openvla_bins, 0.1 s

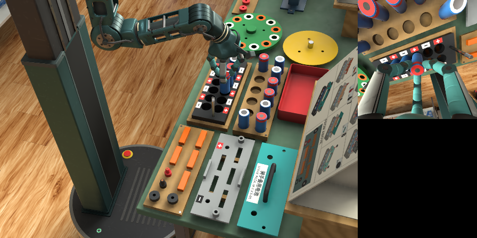R 141 -137 1474, 8 67 74, -93 31 -18, 26, tips 0 -21 152, 18 11 152, -19 11 152. Base. Camera 1114, -8 -67 -74

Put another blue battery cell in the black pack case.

128 128 129 129 127 129 19 128 128 128 128 128 128 128 128 128 128 128 128
